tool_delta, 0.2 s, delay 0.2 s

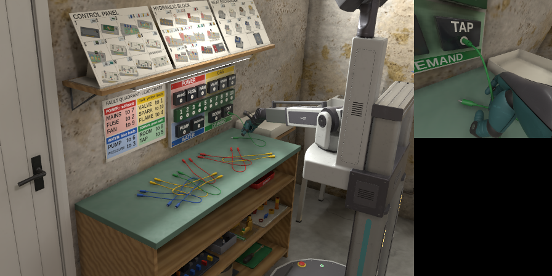R 232 991 2577, -50 87 1, 8 3 100, 20, tips 17 21 105, 17 76 105, 6 36 86, -9 31 79, -18 32 70. Base. Camera 1027, 1 37 93, 100 -2 0

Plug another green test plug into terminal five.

R507504525505500492493t500505499i500495500m500500500r500500499l500500500 B500500500
